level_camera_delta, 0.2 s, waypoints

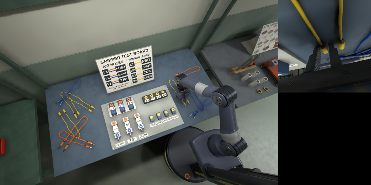R 410 1070 367, 29 78 -55, 88 1 48, 21. Base. Camera 1086, 3 92 39, 100 -3 0

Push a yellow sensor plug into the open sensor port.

R500501499500500501480 B500500500
